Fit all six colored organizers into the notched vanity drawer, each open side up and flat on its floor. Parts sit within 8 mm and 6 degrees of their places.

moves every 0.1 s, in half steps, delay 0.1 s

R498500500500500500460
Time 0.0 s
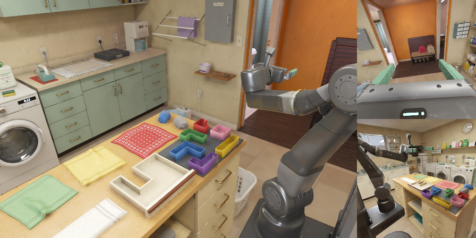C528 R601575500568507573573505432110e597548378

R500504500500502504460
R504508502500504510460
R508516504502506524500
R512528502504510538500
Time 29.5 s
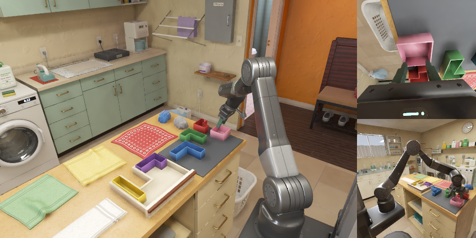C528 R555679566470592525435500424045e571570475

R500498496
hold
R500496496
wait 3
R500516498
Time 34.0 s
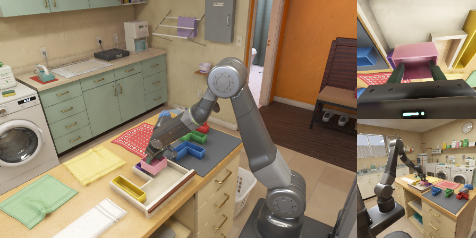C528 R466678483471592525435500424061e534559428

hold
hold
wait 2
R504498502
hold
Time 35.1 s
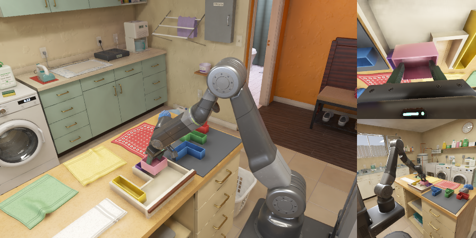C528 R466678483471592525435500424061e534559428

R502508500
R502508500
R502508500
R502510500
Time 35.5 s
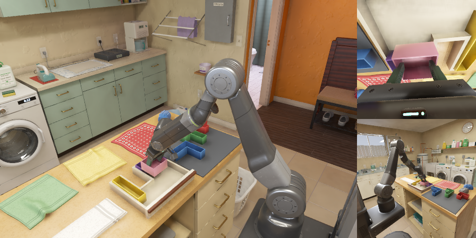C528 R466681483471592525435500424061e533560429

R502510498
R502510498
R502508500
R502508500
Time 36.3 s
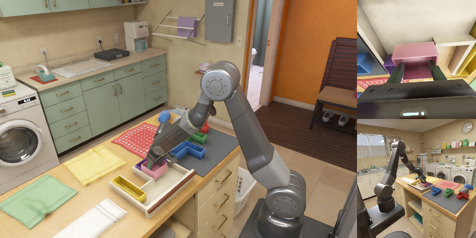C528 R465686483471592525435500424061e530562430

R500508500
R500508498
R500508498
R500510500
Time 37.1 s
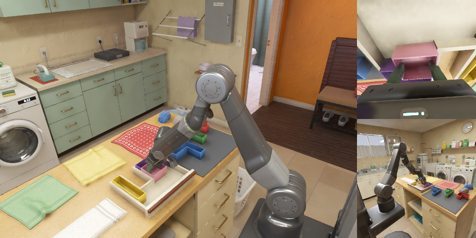C528 R465690483471592525435500424061e526564432

R502502500
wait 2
R502498500500500500490
R502498500500500500490
R502498500500500500490
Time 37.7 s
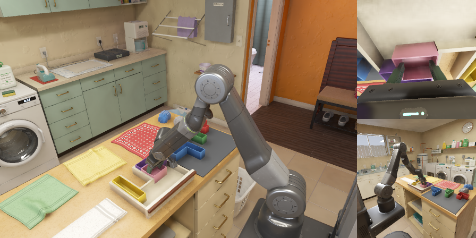C528 R465691483471592525435500424058e526565432

R502498498500500500495
hold
hold
hold
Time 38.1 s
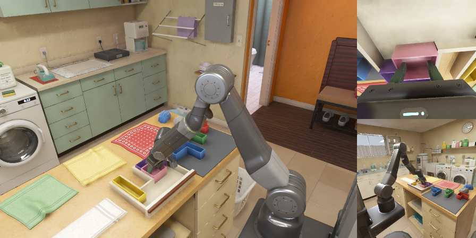C528 R465691483471592525435500424046e526565432

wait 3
R502486500
R502468500
R502438502
R510416508
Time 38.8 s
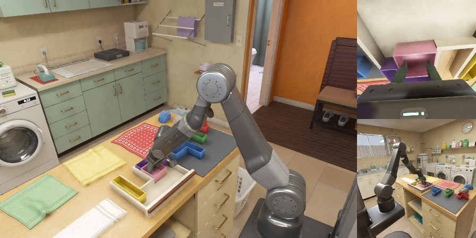C528 R465684483471592525435500424046e530561430

R534410530504500502500
R562420556506500502460
R582446576506502502500
R592470586506502502500
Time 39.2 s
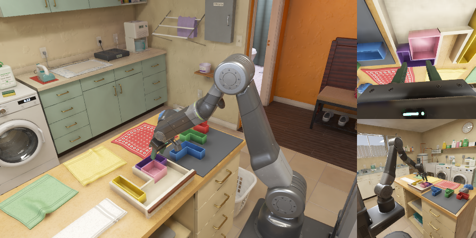C528 R474668492469591527435501424046e545554429

R596488590506500502500
R598500588504500502500
R598510586502500502500
R594518584500500502500
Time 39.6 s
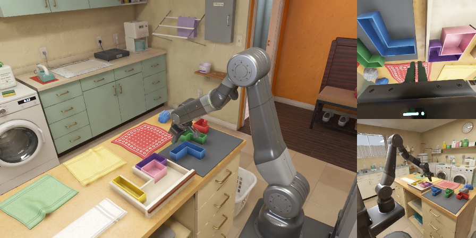C528 R495667511467590530435502424002e553553437

R578534570500500502500
R560548552498500502500
R534544530
R514532512
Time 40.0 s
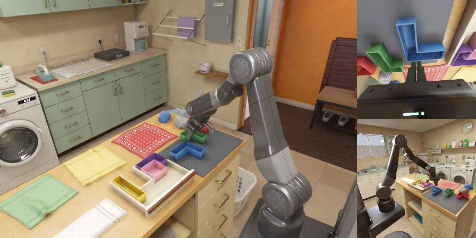C528 R510675525466589529435500424002e555557448

R502518498
hold
hold
R502498498
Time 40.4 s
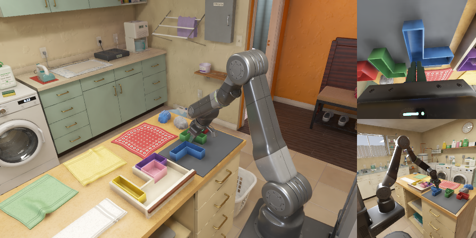C528 R511678526466589529435500424002e554558449

R502500498
R502514498
R500530498
R500542498
R500542498
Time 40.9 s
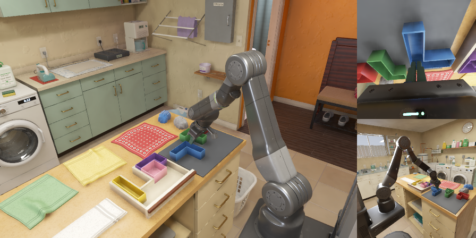C528 R511683526466589529435500424002e551560453

R502534498
R502520498500500502518
R502508498
hold
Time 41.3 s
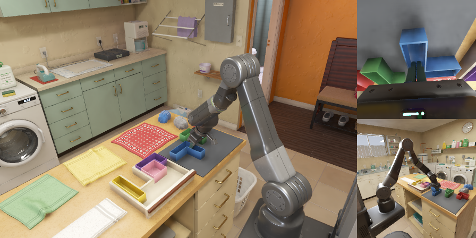C528 R511690526465589529435499424002e550563456

R500498498
hold
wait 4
R500498496
hold
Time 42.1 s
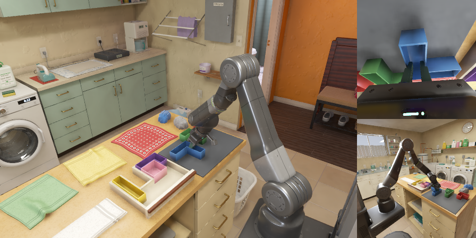C528 R511690526465589529435499424017e549563456

hold
hold
R502484498
R500464496
R500434494502502500500
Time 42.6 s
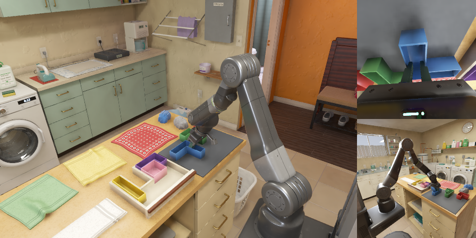C528 R511686526465589529435499424017e551561454

R498412490500506500500
R492414478500518500500
R488432464500532500500
R484454456500538500500
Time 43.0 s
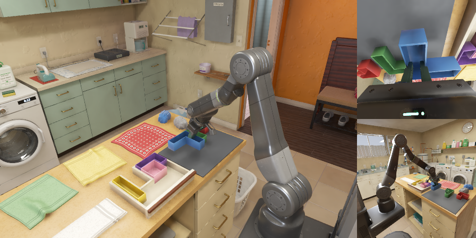C528 R509670521470589533426500433017e556554441

R484472454500538500500
R484484454500538500500
R484488454500540500500
R484490450502544502500
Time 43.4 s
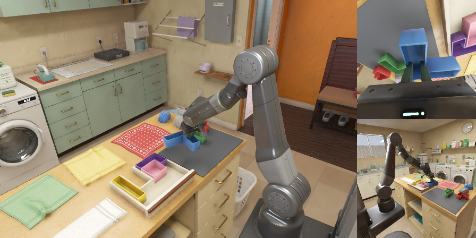C528 R505665512481590540410500457017e555551432

R482494442502548502500
R480498432500554502500
R478500426500560500500
R476502422500566500500
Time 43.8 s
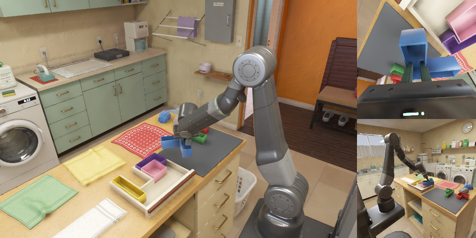C528 R501665498499589546400501496017e551551425

R474506420500568502500
R476512416498568502500
R476520416498566502500
R478534424500560500500
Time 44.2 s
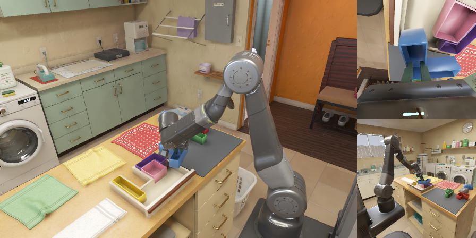C528 R495667480520589541410500544017e541554421

R482546438500550500500
R490546462498530502500
R496534484498512502500
R502518494
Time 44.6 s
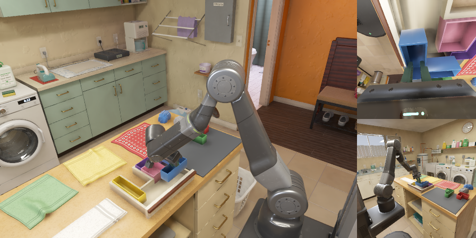C528 R492676471529589535424500565017e531559420

hold
hold
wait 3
R502498502
hold
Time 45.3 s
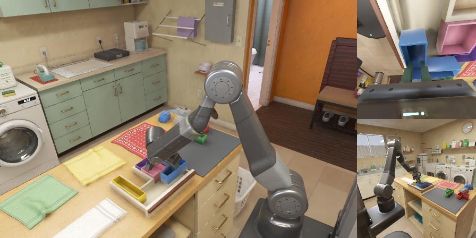C528 R492677471529589534424500565017e531559420

R504498502
hold
hold
hold
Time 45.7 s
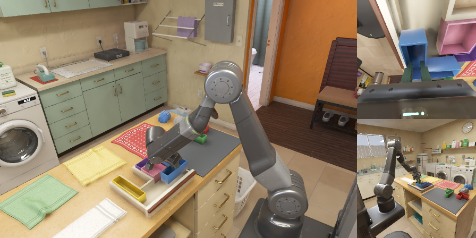C528 R492677471529589534424500565017e531559420

R502502500
R502506500502502500500
R502508500
R502510500
R502510500
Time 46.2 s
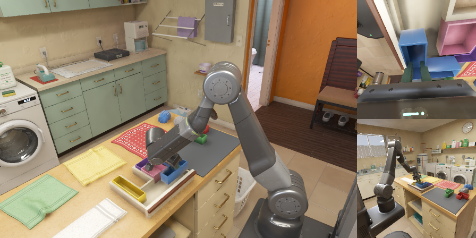C528 R492679471530589535424499565017e530560421

R502510500
R502508498
R502508498
R502508500
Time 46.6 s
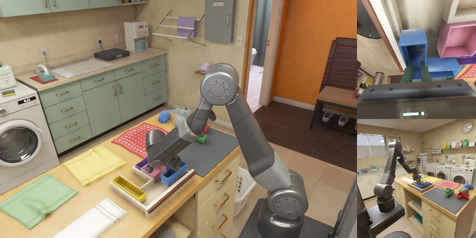C528 R492681471530589535424500566017e528561421

R502510500
R502510500
R502508498
R504508500
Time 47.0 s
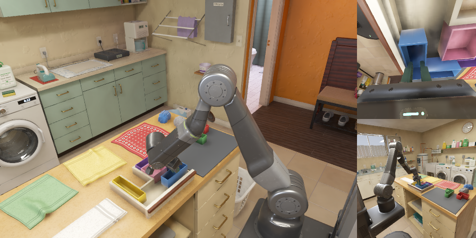C528 R492684471530589535424500566017e526562422

R504510500
R504510500
R504508500500498500500
R504508500
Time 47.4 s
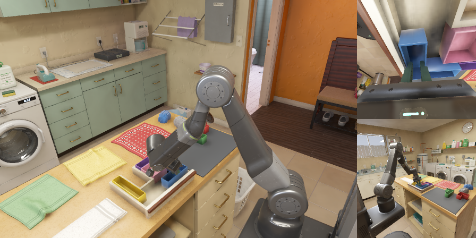C528 R492686471530589535424500565017e525563422

R504510500
R504510498
R504508498
R502508500
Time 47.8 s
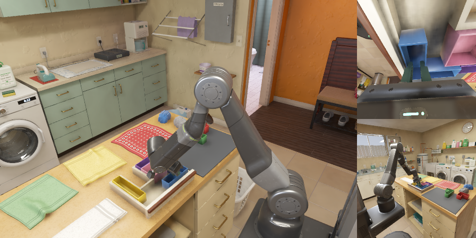C528 R493689471529589535424500565017e524564422

R502508500
R502506500
hold
hold
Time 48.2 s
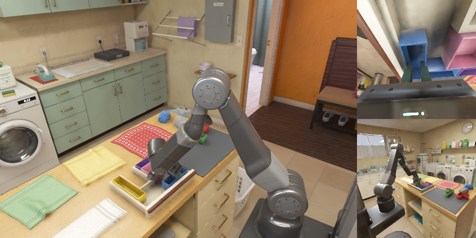C528 R493690471529589535424499565017e523565423

R502498500500500500491
R502498500500500500491
R502498500500500500491
hold
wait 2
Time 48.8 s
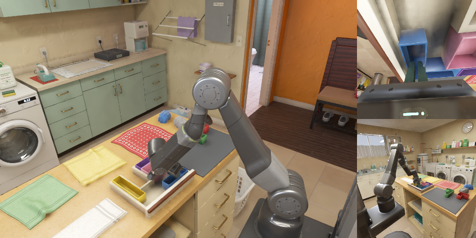C528 R493690471529589535424500565006e523565423

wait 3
R502500498500500500503
R502500498500500500503
R502498500500500500503
R502498500500500500503
R502490500
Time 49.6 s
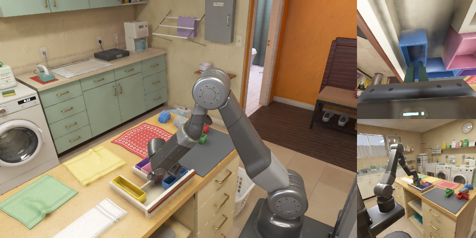C528 R493690471529589535424500565008e523565423

R502478500
R502454500500500502500
R504428502500502504500
R506414520502508516503
